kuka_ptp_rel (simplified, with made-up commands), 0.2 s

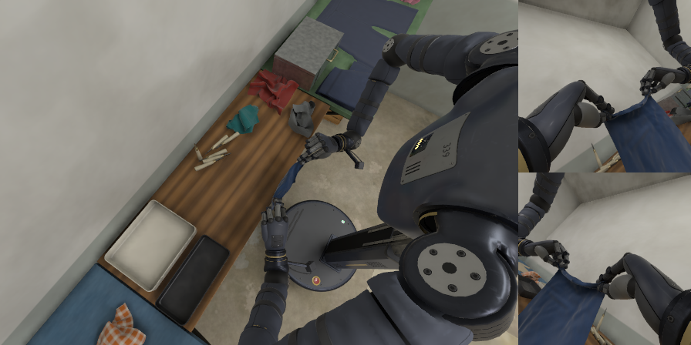R joints 43 44 -123 103 -113 -71 146, 319 -33 188, 54 77 -34, 19 28 94, 0, tips 15 42 125, 23 50 125, 8 51 126, -10 43 56, -22 41 51. L joints 45 57 -126 100 -123 -78 160, 321 139 188, 54 -77 -34, -19 28 -94, 0, tips 14 -41 125, 26 -46 124, 9 -51 127, -10 -43 56, -22 -42 51. Torso joints 864. Base. Camera 311 347 876, 14 -35 -92, -85 -52 7

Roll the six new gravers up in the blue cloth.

R: PTP_REL {A1 -0.02, A2 -0.01, A3 0.01, A4 -0.05, A5 -0.02, A6 -0.02, A7 0.04}
L: PTP_REL {A1 0.00, A2 -0.05, A3 -0.17, A4 0.02, A5 0.03, A6 -0.11, A7 -0.15}
SET_torso({t1 -18.6})
